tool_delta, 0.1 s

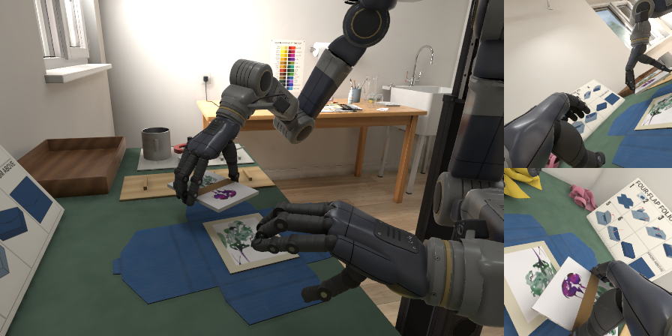R -70 251 577, -3 100 0, -66 -2 -75, 96, tips 15 -14 122, 21 106 124, 4 103 125, -13 104 121, -28 100 105. L 49 224 314, -71 64 29, 59 77 -25, 70, tips 15 -4 124, 21 -89 125, 4 -89 125, -13 -90 122, -28 -92 108. Base. Camera 317, 1 33 94, 100 -2 0

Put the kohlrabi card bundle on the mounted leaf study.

R544508499501500519492t498513503i499494502m500494500r500496501l500500500 L500500500500500500501t500500500i500499500m500499500r500500500l500500500 B500500500
